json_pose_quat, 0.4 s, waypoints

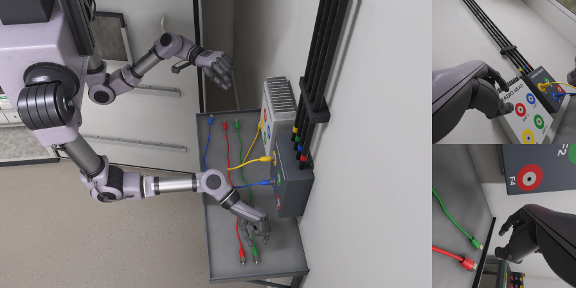R 533 -397 74, 6 -73 -68, 98 -7 17, 13, tips 15 27 124, 22 66 125, 5 43 74, -11 40 66, -27 38 59. L 491 61 276, 58 -60 -55, -34 43 -83, 13, tips 15 -27 125, 22 -66 125, 5 -44 74, -11 -40 66, -27 -37 60. Base. Camera 379 -912 1211, 4 62 -79, 100 -9 -1
{"right": {"position": [0.533, -0.397, 0.074], "rotation": [0.326, 0.693, 0.598, -0.236], "gripper": 0.013, "thumb": [0.015, 0.027, 0.124], "index": [0.022, 0.066, 0.125], "middle": [0.005, 0.043, 0.074], "ring": [-0.011, 0.040, 0.066], "little": [-0.027, 0.038, 0.059]}, "left": {"position": [0.491, 0.061, 0.276], "rotation": [0.189, -0.308, 0.825, -0.434], "gripper": 0.013, "thumb": [0.015, -0.027, 0.125], "index": [0.022, -0.066, 0.125], "middle": [0.005, -0.044, 0.074], "ring": [-0.011, -0.040, 0.066], "little": [-0.027, -0.037, 0.060]}, "base": [0.000, 0.000, 0.000]}

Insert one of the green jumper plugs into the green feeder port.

{"right": {"position": [0.530, -0.406, 0.055], "rotation": [0.322, 0.705, 0.579, -0.251], "thumb": [0.014, 0.026, 0.124], "index": [0.022, 0.065, 0.125], "middle": [0.005, 0.043, 0.073]}, "left": {"position": [0.491, 0.060, 0.276], "rotation": [0.189, -0.308, 0.825, -0.435], "little": [-0.027, -0.037, 0.059]}}
